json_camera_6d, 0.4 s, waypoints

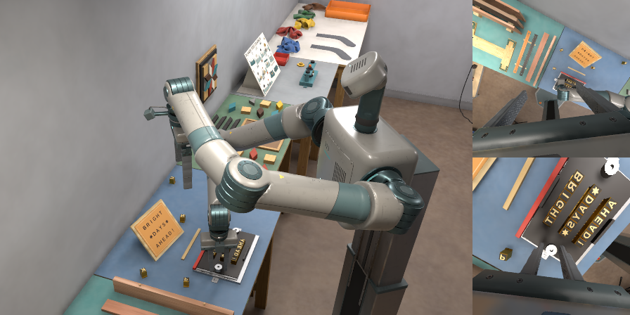R -67 411 1723, -3 82 57, 99 -5 13, 41. L -156 39 1362, -3 82 57, -26 -56 79, 128. Base. Camera 1359, 3 -82 -57
{"right": {"position": [-0.067, 0.411, 1.723], "rotation": [-0.131, -0.569, 0.812, 0.991, -0.048, 0.127], "gripper": 0.041}, "left": {"position": [-0.156, 0.039, 1.362], "rotation": [-0.964, 0.129, -0.231, -0.263, -0.556, 0.789], "gripper": 0.128}, "base": [0.000, 0.000, 0.000]}

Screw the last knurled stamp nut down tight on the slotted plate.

{"right": {"position": [-0.067, 0.410, 1.724], "rotation": [-0.945, -0.206, 0.253, 0.326, -0.533, 0.781], "gripper": 0.041}, "left": {"position": [-0.156, 0.039, 1.362], "rotation": [-0.964, 0.128, -0.231, -0.263, -0.557, 0.788], "gripper": 0.128}, "base": [0.000, 0.000, 0.000]}
